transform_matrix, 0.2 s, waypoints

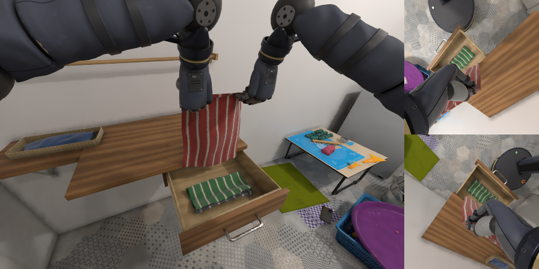R 617 -145 1064, 78 32 -54, -50 -20 -84, 0, tips 13 40 124, 21 49 125, 4 49 126, -13 48 122, -28 49 109. L 541 51 1068, 82 22 -52, 50 14 85, 0, tips 14 -42 124, 22 -49 125, 3 -47 126, -12 -47 121, -28 -49 110. Base. Head 0 33. Camera 140 0 1219, 84 0 -54, 0 -100 0
right matrix: 0.378 -0.497 0.781 0.617 -0.926 -0.199 0.321 -0.145 -0.004 -0.845 -0.535 1.064; gripper: 0.000; thumb: 0.013 0.040 0.124; index: 0.021 0.049 0.125; middle: 0.004 0.049 0.126; ring: -0.013 0.048 0.122; little: -0.028 0.049 0.109
left matrix: -0.260 0.505 0.823 0.541 0.966 0.136 0.221 0.051 0.000 0.852 -0.523 1.068; gripper: 0.000; thumb: 0.014 -0.042 0.124; index: 0.022 -0.049 0.125; middle: 0.003 -0.047 0.126; ring: -0.012 -0.047 0.121; little: -0.028 -0.049 0.110
base: 0.000 0.000 0.000
head: 0.001 0.575

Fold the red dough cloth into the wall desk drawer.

right matrix: 0.385 -0.524 0.759 0.617 -0.923 -0.218 0.318 -0.145 -0.001 -0.823 -0.568 1.054; gripper: 0.001; thumb: 0.020 0.076 0.105; index: 0.019 0.029 0.115; middle: 0.005 0.037 0.120; ring: -0.012 0.048 0.122; little: -0.028 0.050 0.109
left matrix: -0.276 0.539 0.796 0.539 0.961 0.152 0.231 0.051 0.003 0.828 -0.560 1.056; thumb: 0.020 -0.076 0.105; index: 0.018 -0.029 0.115; middle: 0.005 -0.037 0.119; ring: -0.012 -0.048 0.121; little: -0.028 -0.050 0.110
